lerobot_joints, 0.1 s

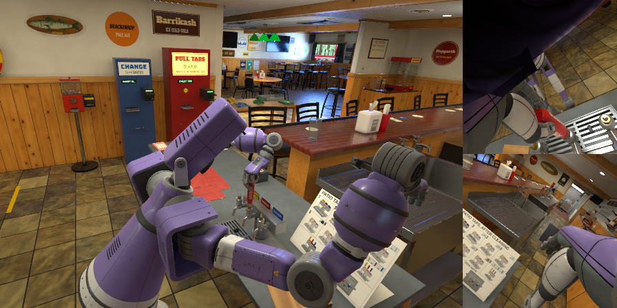R joints 120 62 -24 76 72 -106 -2, 498 -453 521, 21 7 -97, 97 12 22, 96, tips 15 -12 123, 21 106 124, 4 106 125, -12 107 122. L joints 132 28 -96 74 135 -115 -118, 464 125 304, 0 0 -100, 99 14 0, 20, tips 24 -26 124, 23 -63 125, 5 -60 124, -10 -44 55. Torso joints 416. Base. Camera -152 -737 881, 47 80 -38, 87 -49 4
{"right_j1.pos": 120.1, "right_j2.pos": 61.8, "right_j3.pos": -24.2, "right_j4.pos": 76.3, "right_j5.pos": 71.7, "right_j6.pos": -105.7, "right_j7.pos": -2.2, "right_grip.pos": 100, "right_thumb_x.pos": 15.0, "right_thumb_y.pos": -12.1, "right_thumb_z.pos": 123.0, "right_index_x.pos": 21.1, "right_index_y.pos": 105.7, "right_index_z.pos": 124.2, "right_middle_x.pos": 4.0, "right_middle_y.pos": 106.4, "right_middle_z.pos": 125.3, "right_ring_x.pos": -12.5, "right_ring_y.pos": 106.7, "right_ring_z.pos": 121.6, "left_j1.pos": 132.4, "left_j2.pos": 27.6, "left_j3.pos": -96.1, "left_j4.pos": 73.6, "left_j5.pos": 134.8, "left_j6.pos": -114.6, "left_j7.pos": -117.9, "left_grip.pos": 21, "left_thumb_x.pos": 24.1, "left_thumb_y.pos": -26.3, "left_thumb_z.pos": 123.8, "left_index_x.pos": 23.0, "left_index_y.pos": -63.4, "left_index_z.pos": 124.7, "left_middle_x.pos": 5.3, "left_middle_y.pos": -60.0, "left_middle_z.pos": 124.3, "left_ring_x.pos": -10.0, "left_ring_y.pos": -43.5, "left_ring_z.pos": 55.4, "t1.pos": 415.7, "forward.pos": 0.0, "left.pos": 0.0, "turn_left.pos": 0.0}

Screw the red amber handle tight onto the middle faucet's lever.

{"right_j1.pos": 120.4, "right_j2.pos": 61.7, "right_j3.pos": -24.3, "right_j4.pos": 76.1, "right_j5.pos": 71.7, "right_j6.pos": -105.9, "right_j7.pos": -2.3, "right_grip.pos": 100, "right_thumb_x.pos": 15.0, "right_thumb_y.pos": -12.1, "right_thumb_z.pos": 123.0, "right_index_x.pos": 21.1, "right_index_y.pos": 105.7, "right_index_z.pos": 124.2, "right_middle_x.pos": 4.0, "right_middle_y.pos": 106.4, "right_middle_z.pos": 125.3, "right_ring_x.pos": -12.5, "right_ring_y.pos": 106.7, "right_ring_z.pos": 121.6, "left_j1.pos": 133.0, "left_j2.pos": 27.2, "left_j3.pos": -96.7, "left_j4.pos": 74.2, "left_j5.pos": 134.5, "left_j6.pos": -115.3, "left_j7.pos": -118.9, "left_grip.pos": 6, "left_thumb_x.pos": 10.9, "left_thumb_y.pos": -50.2, "left_thumb_z.pos": 115.8, "left_index_x.pos": 21.9, "left_index_y.pos": -53.1, "left_index_z.pos": 121.5, "left_middle_x.pos": 5.7, "left_middle_y.pos": -52.9, "left_middle_z.pos": 120.7, "left_ring_x.pos": -9.9, "left_ring_y.pos": -43.1, "left_ring_z.pos": 55.8, "t1.pos": 415.1, "forward.pos": 0.0, "left.pos": -0.1, "turn_left.pos": 0.0}
